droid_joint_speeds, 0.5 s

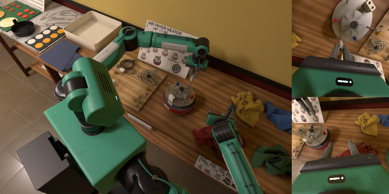R joints 69 69 -69 132 54 -51 40, 567 -216 1101, 69 42 -59, 52 -85 0, 52. L joints 97 14 -95 69 98 -90 -100, 697 35 1079, 0 -1 -100, -43 90 -1, 16. Torso joints 676. Base. Camera -10 -323 1887, 40 43 -81, 74 -67 1

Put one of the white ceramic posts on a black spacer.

[0.00, 0.00, 0.00, 0.00, 0.00, 0.00, 0.00, 0.53, -0.05, 0.00, -0.01, 0.00, -0.04, 0.04, 0.00, 1.00, 0.000, 0.000, 0.000, 0.000]
